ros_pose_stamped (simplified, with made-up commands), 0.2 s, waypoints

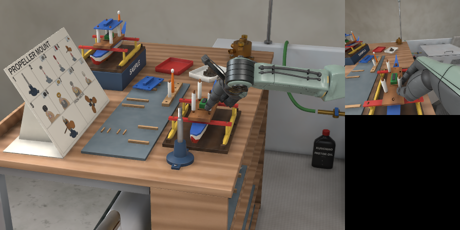R 527 42 112, 60 -10 -80, -16 -99 0, 0, tips 19 44 148, 22 69 150, 8 54 76, -14 51 68. Base. Camera -31 1499 804, 39 -82 -42, -91 -42 -1
pose: {position: {x: 0.5269, y: 0.0420, z: 0.1119}, orientation: {x: 0.945, y: -0.075, z: 0.319, w: 0.027}}
gripper: {position: 0.0000}
thumb: {thumb_x: 0.0194, thumb_y: 0.0436, thumb_z: 0.1482}
index: {index_x: 0.0216, index_y: 0.0693, index_z: 0.1498}
middle: {middle_x: 0.0085, middle_y: 0.0544, middle_z: 0.0760}
ring: {ring_x: -0.0135, ring_y: 0.0513, ring_z: 0.0676}
base: {forward: 0.0000, left: 0.0000, turn_left: 0.000}

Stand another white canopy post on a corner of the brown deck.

pose: {position: {x: 0.5269, y: 0.0420, z: 0.1098}, orientation: {x: 0.945, y: -0.075, z: 0.318, w: 0.027}}
thumb: {thumb_x: 0.0207, thumb_y: 0.0560, thumb_z: 0.1444}
index: {index_x: 0.0235, index_y: 0.0577, index_z: 0.1459}
middle: {middle_x: 0.0084, middle_y: 0.0535, middle_z: 0.0766}
ring: {ring_x: -0.0135, ring_y: 0.0505, ring_z: 0.0681}
base: {forward: 0.0002, left: 0.0000, turn_left: 0.000}
